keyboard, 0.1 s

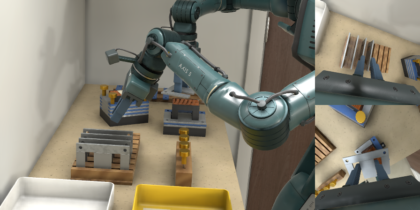R 87 418 1411, 1 100 -1, 43 0 90, 40. L -74 413 1146, -47 86 20, 5 -20 98, 17. Base. Camera 553, 2 32 95, 100 -5 0

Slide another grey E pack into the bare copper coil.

R> d3 f4 w19 e10 x12 L> a5 f2 k3 j1
